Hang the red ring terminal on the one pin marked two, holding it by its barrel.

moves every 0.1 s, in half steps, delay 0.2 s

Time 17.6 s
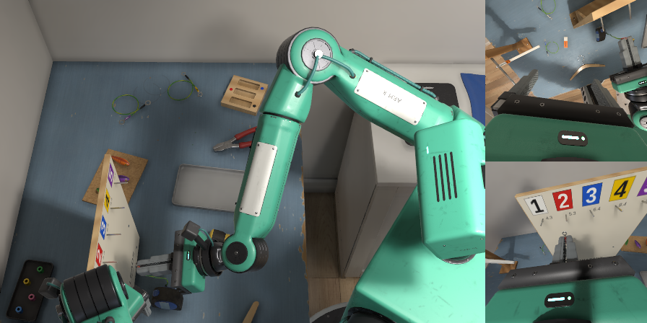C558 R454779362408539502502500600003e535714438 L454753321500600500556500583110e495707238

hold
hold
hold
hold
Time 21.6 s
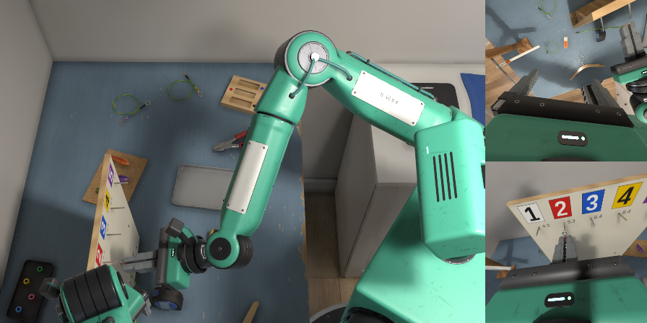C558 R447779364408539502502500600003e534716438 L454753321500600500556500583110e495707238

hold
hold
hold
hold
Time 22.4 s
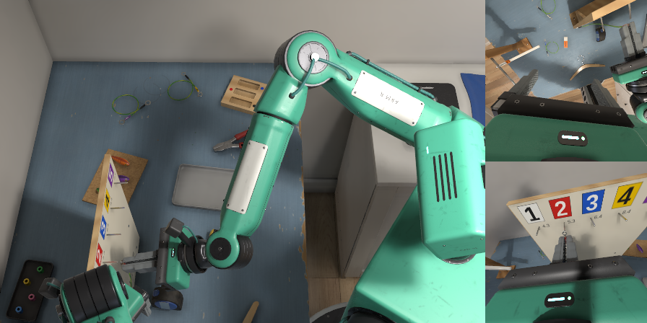C558 R447779364408539502502500600003e534716438 L454753321500600500556500583110e495707238

hold
hold
hold
hold
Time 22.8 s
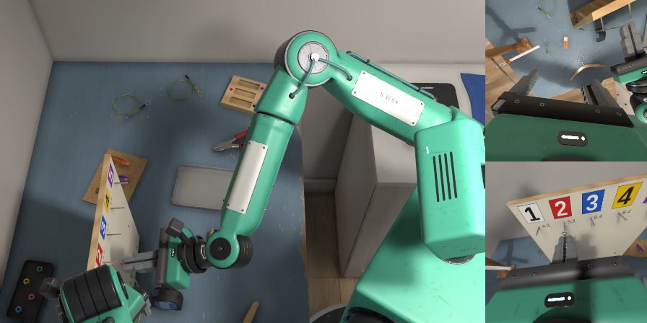C558 R447779364408539502502500600003e534716438 L454753321500600500556500583110e495707238

hold
hold
hold
hold
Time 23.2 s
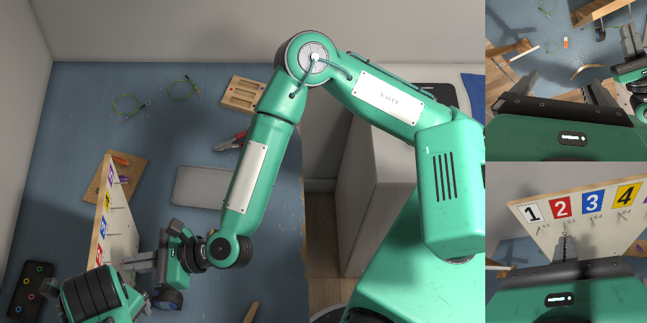C558 R447779364408539502502500600003e534716438 L454753321500600500556500583110e495707238

hold
hold
hold
R502498501
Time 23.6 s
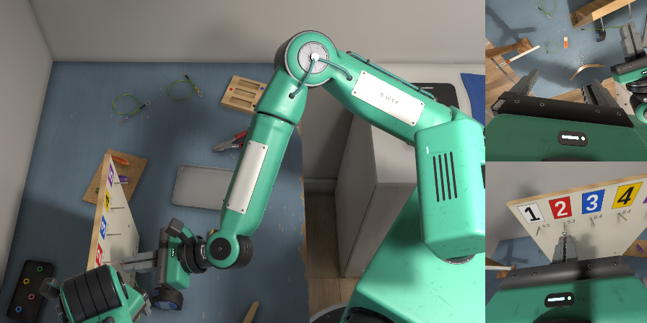C558 R447779364408539502502500600003e534716438 L454753321500600500556500583110e495707238

R497498501
R495498502e499498493
R495498502
R497498501
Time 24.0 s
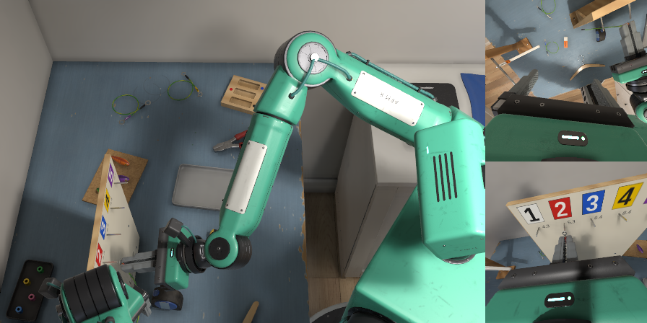C558 R446779364408539502502500600003e534716438 L454754321500600500556500583110e495707238

R498500499
R496500500
R493500501
R493498501
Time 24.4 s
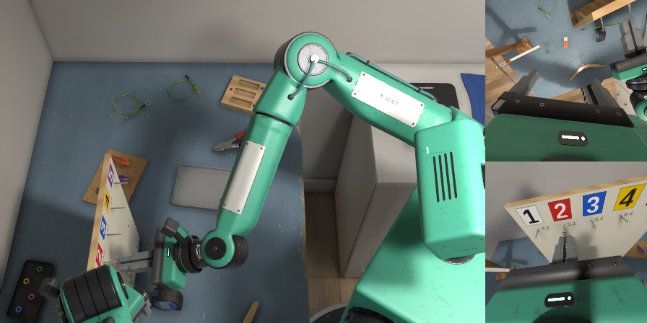C558 R445779364408539502502500600003e534716437 L454753321500600500556500583110e495707238

R493498501
R494500500
R491500501
R491498501
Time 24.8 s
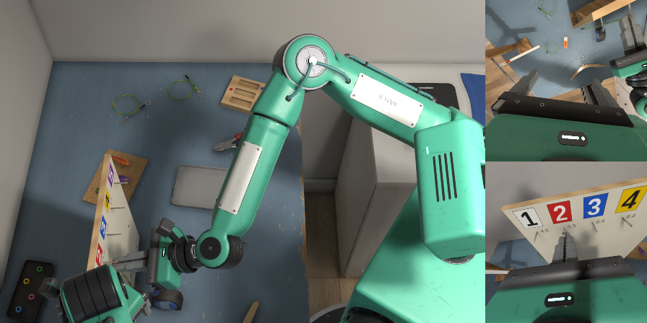C558 R442780364408539502502500600003e534717437 L454753321500600500556500583110e495707238

R491498501
hold
hold
hold
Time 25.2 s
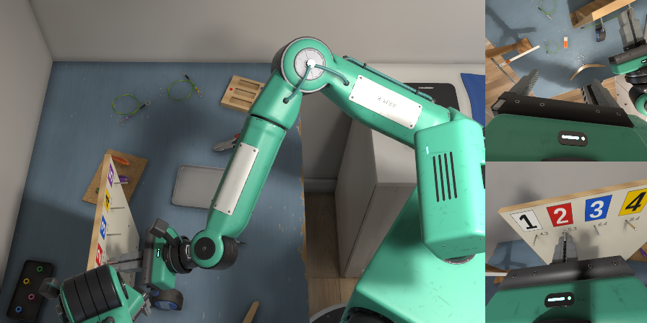C558 R440780364408539502502500600003e533718436 L454753321500600500556500583110e495707238

hold
hold
R502498501500500500525
R504498500
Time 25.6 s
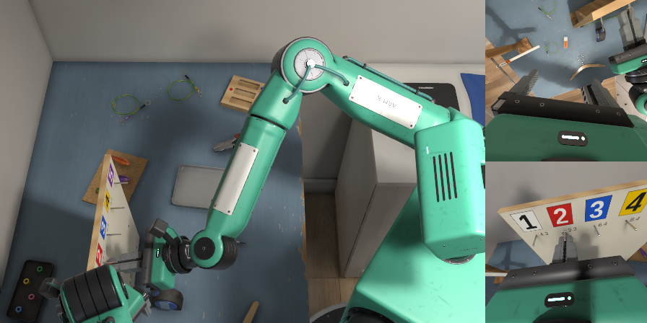C558 R440780364408539502502500600003e533718436 L454753321500600500556500583110e495707238

R511498500
R519496501
R530492500e506488502
R544492499e508484506
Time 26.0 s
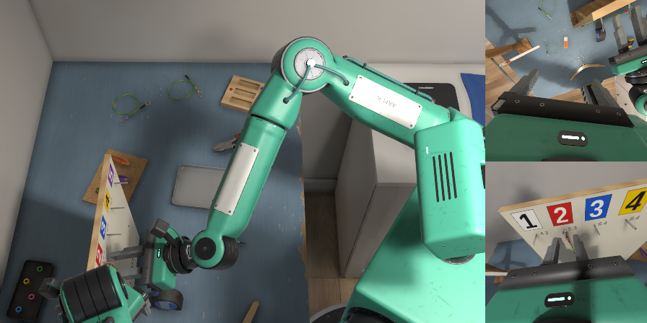C558 R441780364408539502502500600028e533718436 L454754321500600500556500583110e495707238

R555490499e511482509
R561490500e512484512
R558490501e511486511
R550492499e508488508
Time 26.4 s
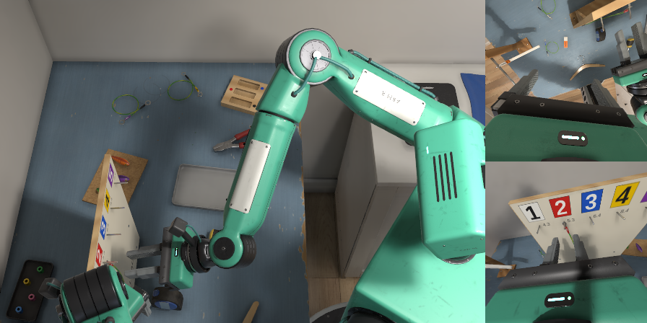C558 R450778364408539502502500600028e535715438 L454754321500600500556500583110e495707238

R535494500
R522496500
R513498501
R506498500
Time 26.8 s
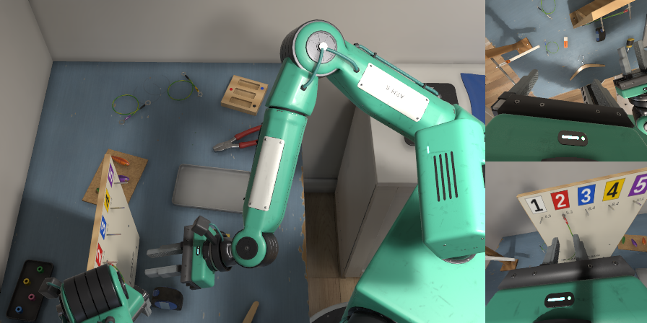C558 R459777364408539502502500600028e537712440 L454753321500600500556500583110e495707238

hold
hold
hold
hold
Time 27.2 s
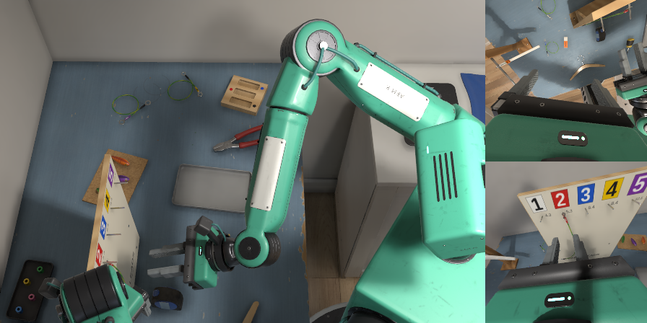C558 R460777364408539502502500600028e537711440 L454754321500600500556500583110e495707238

hold
hold
hold
hold
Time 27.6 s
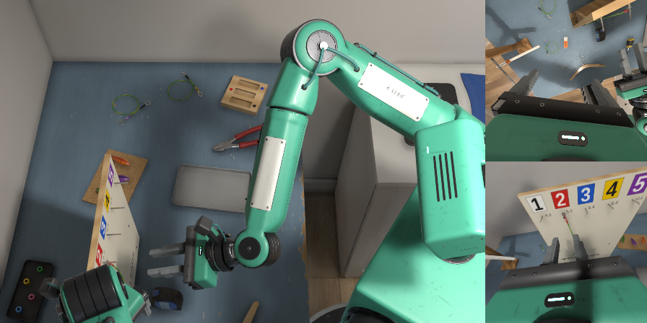C558 R460777364408539502502500600028e537711440 L454753321500600500556500583110e495707238

hold
hold
hold
hold
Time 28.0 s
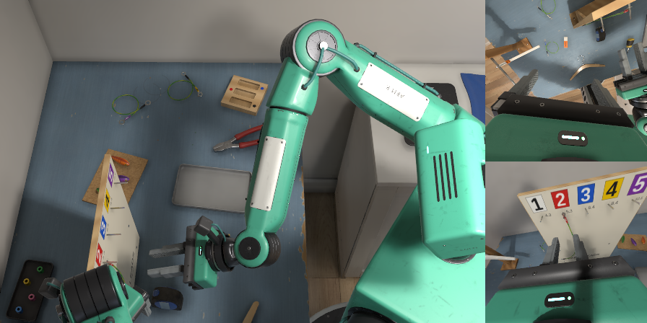C558 R460777364408539502502500600028e537711440 L454753321500600500556500583110e495707238

done
